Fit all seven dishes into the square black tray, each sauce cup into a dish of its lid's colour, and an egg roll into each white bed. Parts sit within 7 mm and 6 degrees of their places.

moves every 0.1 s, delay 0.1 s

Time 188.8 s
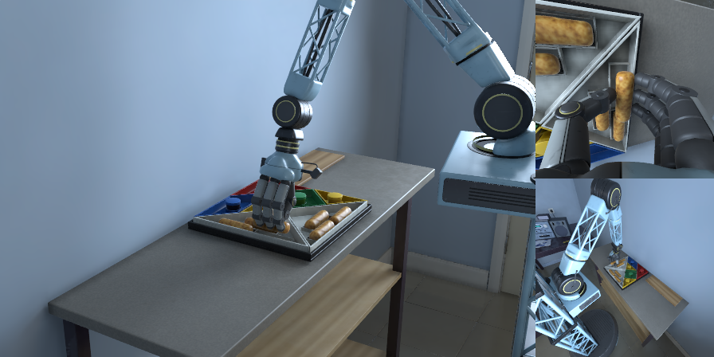C520 R507683668485596475451470418026t500474675i530524678m500524678r470524678e567514699

R500508500
R500504500
hold
hold
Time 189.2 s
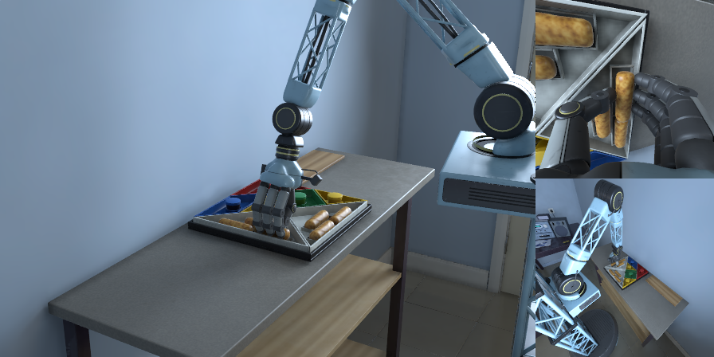C520 R507686668485596475451470418026t500474675i530524678m500524678r470524678e565516700

hold
R500500500t500506498i500496499m500496499r500496499
Rt500501500i500499500m500499500r500499500
R500498500t500499500i500501500m500501500r500501500
R500495500
R501489501501500499500t500499500i500502500m500502500r500502500
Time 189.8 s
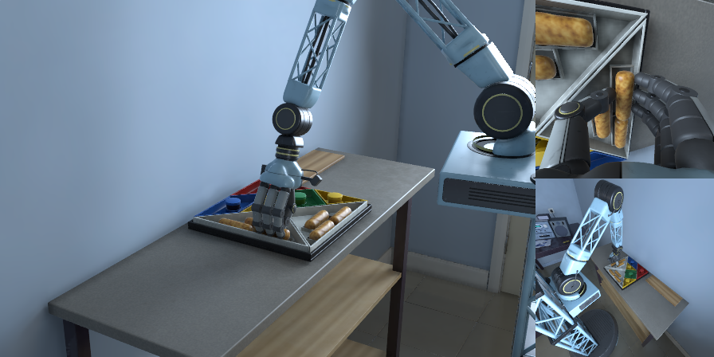C520 R507685668485596475451470418027t500474675i530524678m500524678r470524678e566515699

R502481503m500502500
R503472507503500498500t500498500i500502500r500502500e518477473
R505463514506500496500e524472461
R507456518509500495500e529470459
